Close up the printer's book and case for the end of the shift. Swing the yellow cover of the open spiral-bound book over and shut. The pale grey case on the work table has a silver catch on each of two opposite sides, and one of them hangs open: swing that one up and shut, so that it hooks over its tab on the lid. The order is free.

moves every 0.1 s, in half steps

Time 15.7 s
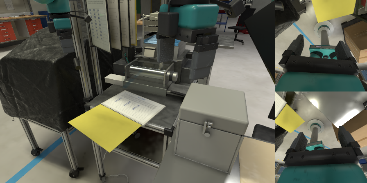C528 R519533327500600500545500411094 L428544410501600499545499411094

hold
L504508495503502501500
L507520488507504503500
L513538477512506504500
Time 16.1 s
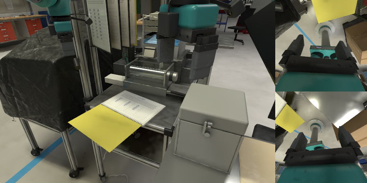C528 R519533327500600500545500411094 L429548408499600503543503410094

L521554467519510507500
L527568458523512509500
L533576452524516508500
L534576451526518507500
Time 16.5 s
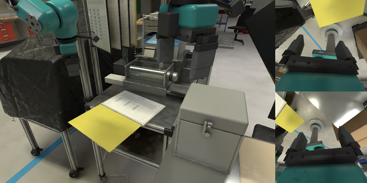C528 R519533327500600500545500411094 L435563399494598520533521408094

L536578449526518507500
L539578450524518508500
L540576452524518508500
L540576449523520506500
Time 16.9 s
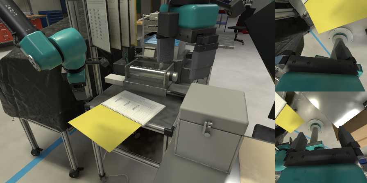C528 R519533327500600500545500411094 L444580388493592540518540410094

L540574449523520506500
L543572452523520506500
L546574450521522505500
L546574450521522505500
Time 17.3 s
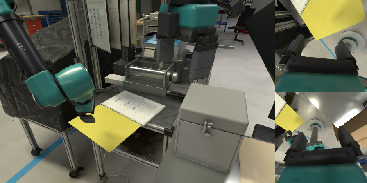C528 R519533327500600500545500411094 L453596377496583555502555417094

L547572452522522504500
L550572452521524503500
L550572452520526501500
L550570452520524501500
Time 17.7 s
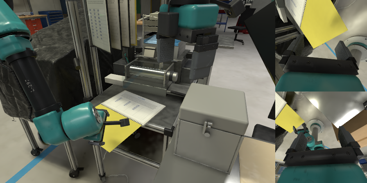C528 R519533327500600500545500411094 L464612366505573568486568428094

L546564457518522502500
L537552466513518501500
L528536477509514499500
L515520487506508498500
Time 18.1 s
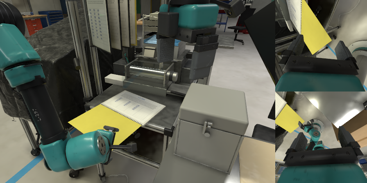C528 R519533327500600500545500411094 L471622360513566574478575437094

L507508496503504501500
hold
hold
L499502503499500498497
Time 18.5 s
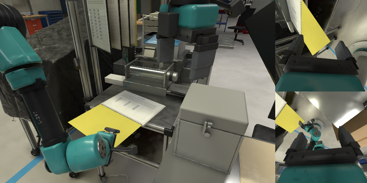C528 R519533327500600500545500411094 L472623360514566574477575438093

L501512512
L502522521500500500496
L504534531
L506540537500500500493
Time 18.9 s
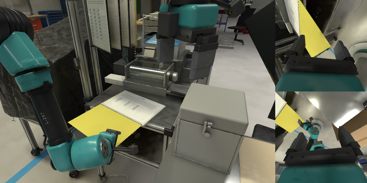C528 R519533327500600500545500411094 L472628365514566574477575438083

L506536537499500503500
L503520534499500506487
L503484519499502510500
L504448509501502516480
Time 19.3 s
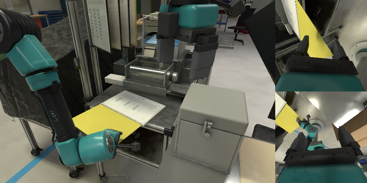C528 R519533327500600500545500411094 L473629370510567574472573438063

L507428507501502519500
L513426515498502518478
L519424521497504517500
L525426527496504515490
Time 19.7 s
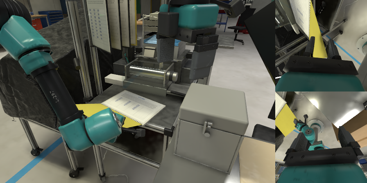C528 R519533327500600500545500411094 L476612374503569572461568437033

L532430537493502512500
L541430547491502511511
L548438557488502511500
L554446563486504507518
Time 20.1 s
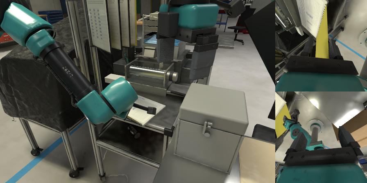C528 R519533327500600500545500411094 L484599383499574567456560434044

L559460566483504504500
L564472570481502501516
L566488574479502497500
L566500574475502495517
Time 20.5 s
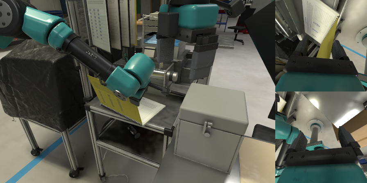C528 R519533327500600500545500411094 L498593399500583556453549427069

L565516572473502492500
L566528569471502488517
L560542561469500487500
L553558554470500484500
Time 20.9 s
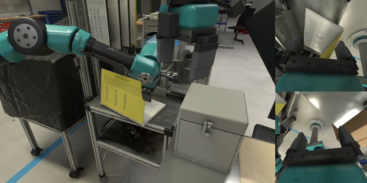C528 R519533326500600500545500411094 L514597414508594533456533416094

L543572543471500481500
R500500500 L542566534469498480500
L536558522471498481500
R500500500 L528554510474498483500
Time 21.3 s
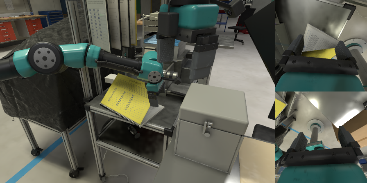C528 R519533327500600500545500411094 L521610421519597514460521411094

L519546492482498488500
L509544477490498492500
L503536464
L499532460499500498500
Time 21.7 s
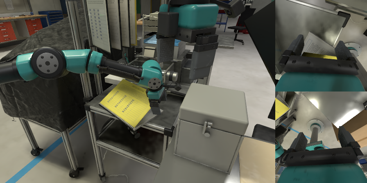C528 R519533327500600500545500411094 L524619417525597506462515409094

L498522458
L496508462
L496474476
L494442492
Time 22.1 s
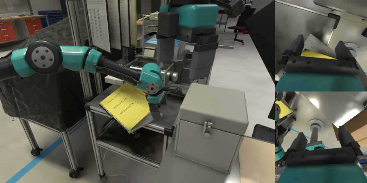C528 R519533327500600500545500411094 L523618409525597506462515409094

L494438499
L494456499
L497480499
hold
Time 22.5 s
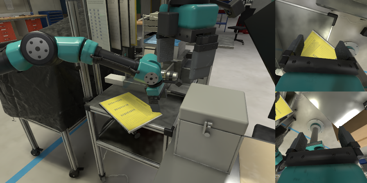C528 R519533327500600500545500411094 L522610409525597505462515409094

hold
hold
L494502494500506500500
L486504490501512497500
L476504482501520494500
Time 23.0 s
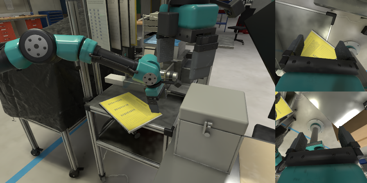C528 R519533327500600500545500411094 L521610408526596505458516410094

L469508475501528494500
L463508470503534493500
L460510469503536493500
L460510469502536492500
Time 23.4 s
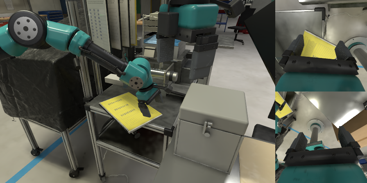C528 R519533327500600500545500411094 L513612402532595500439520423094

L459512467502536492500
L459510467502538492500
L459510467502538492500
L457510468502538492500
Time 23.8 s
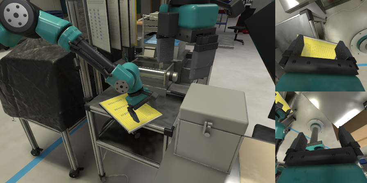C528 R519533327500600500545500411094 L505614396536593493424525441094

L457510468503538493500
L458510470501536494500
L459512467500536493500
L459510467502536492500
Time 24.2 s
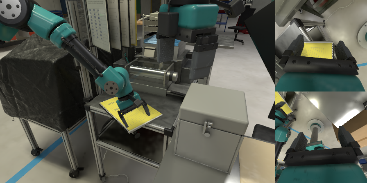C528 R519533327500600500545500411094 L495617388539591482411532468094

L458512470503536493500
L463524481501536494500
L471538493500536493500
L484550508500534493500
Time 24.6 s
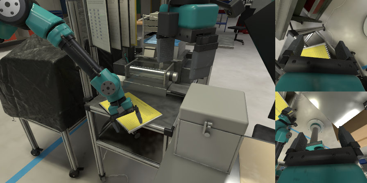C528 R519533327500600500545500411094 L487622384538589474408538493094

L495552518501530494500
L512536525502518496500
L527516525502508499500
L534504525
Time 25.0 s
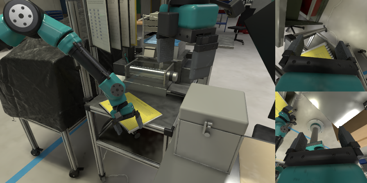C528 R519533327500600500545500411094 L489630388537588469409540507094

L534500523
L534498523
L534500523
L531500520
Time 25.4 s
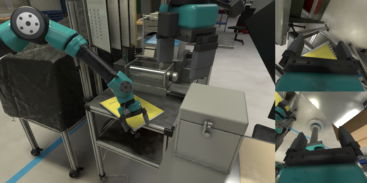C528 R519533327500600500545500411094 L497630393536588469409540507094

L527500518
L517500510
hold
hold
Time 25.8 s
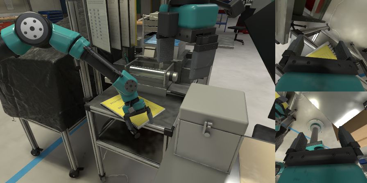C528 R519533327500600500545500411094 L501630396536588469409540507094

L500500500
L500498500
L498486497498498497500
L494468492495494496500
L491446489493490493500
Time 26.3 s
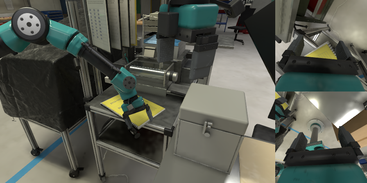C528 R519533327500600500545500411094 L500626395539587468409542504094

L495434489490486492500
L530448509488478493500
L569476528488474496500
L589490539488474493500
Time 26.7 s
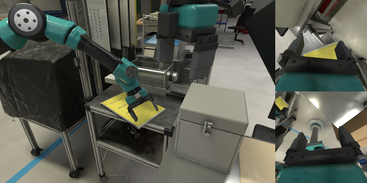C528 R519533327500600500545500411094 L509616398549581468413546484094

L596492542491476487500
L600496541492480481500
L599496537494486477500
L589494529497492473500
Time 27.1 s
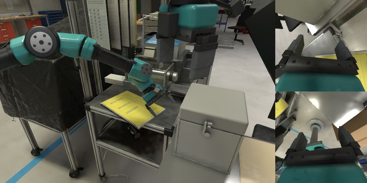C528 R519533327500600500545500411094 L530614406563572471423556471094

L579492524500498471500
L556494515500500476500
L536496507501502483500
L517498503
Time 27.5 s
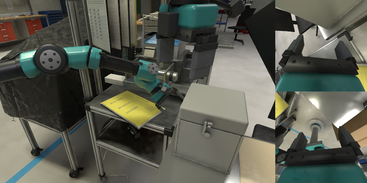C528 R519533327500600500545500411094 L541613409573562471432567471094

L506500501
hold
hold
L511502488
L523502477
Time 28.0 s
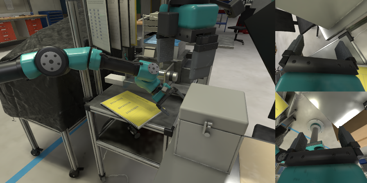C528 R519533327500600500545500411094 L542613408573562471432568471094

L529502468
L527502468
L512500471502500499500
L493500478505502497500
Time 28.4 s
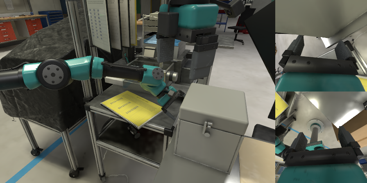C528 R519533327500600500545500411094 L547614401573562471432568472094

L481498486508506494500
L475500488511508495500
L472500487514510496500
L471500486514510496500
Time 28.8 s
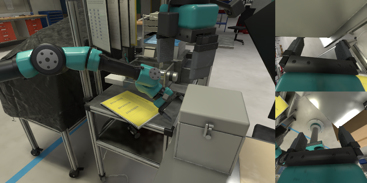C528 R519533327500600500545500411094 L542613398574561472433572481094

L472500487514510496500
L474500486516510494500
L477500487514510496500
L481500489511508498500
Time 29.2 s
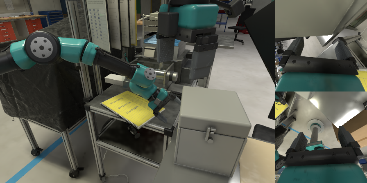C528 R519533327500600500545500411094 L536613396575561474435576494094

L489502495
hold
hold
hold
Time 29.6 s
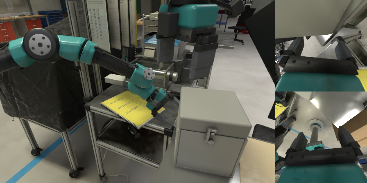C528 R519533327500600500545500411094 L535614395574562474436576496094

L511500509502502499500
L523498516502504496500
L533494514505508489500
L538492506508512483500
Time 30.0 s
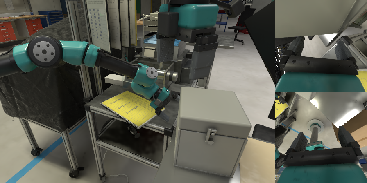C528 R519533327500600500545500411094 L540613397576558472440580502094

L540490502508516480500
L542490501510516479500
L533490495508512483500
L524490489505508489500
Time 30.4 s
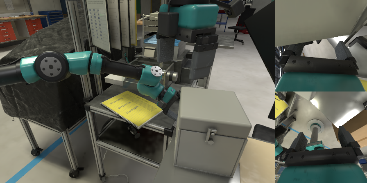C528 R519533327500600500545500411094 L547611397580551468450586512094

L517486489503504493500
L511482491
L507478496
L503474498498498497500
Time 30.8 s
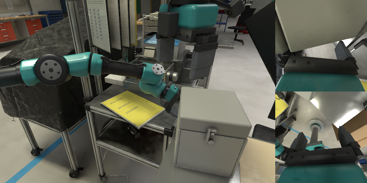C528 R519533327500600500545500411094 L550606395581548467453587514094

L504474499499498496500
L504472499499500496500
L508474497499500496500
L512476497498500494500
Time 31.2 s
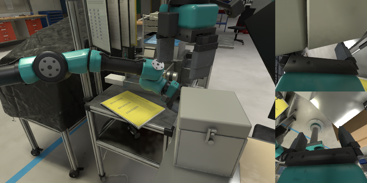C528 R519533327500600500545500411094 L551601395583545467456589513094

L517482496499500496500
L517484496499498496500
L516490494
L512492497
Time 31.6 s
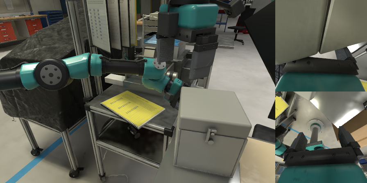C528 R519533327500600500545500411094 L554598394584543468459590512094

L508498497
hold
hold
hold
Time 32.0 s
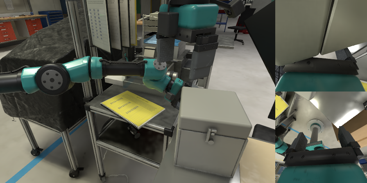C528 R519533327500600500545500411094 L555597394584543468459590512094

L488502511
L474498522
R500500500 L463480534
L460462537502498503500
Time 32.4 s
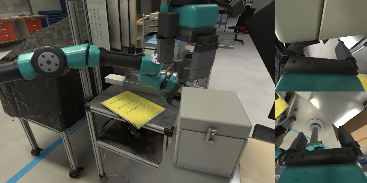C528 R519533327500600500545500411094 L549595399585543468459590512094

L461434538504494507500
L465416533507494510500
L462410526507494510500
L462422518504494509500
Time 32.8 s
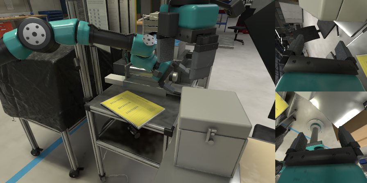C528 R519533327500600500545500411094 L541578406583549474453587513094

L470440508503496508500
L479460504503496505500
L488480501502498503500
hold
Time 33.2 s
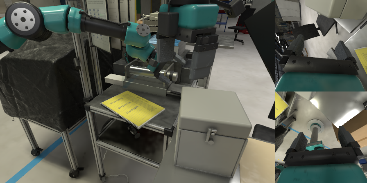C528 R519533327500600500545500411094 L537570407582553477449585514094

hold
hold
hold
hold
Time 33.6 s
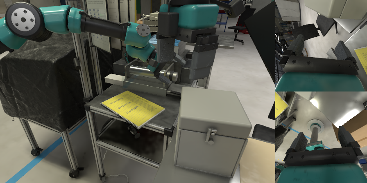C528 R519533327500600500545500411094 L537570407582553477449585514094

hold
hold
hold
hold
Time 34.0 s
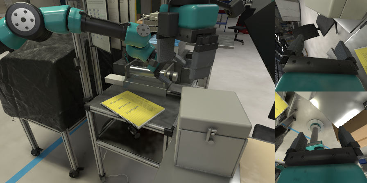C528 R519533327500600500545500411094 L537570407582553477449585514094

done
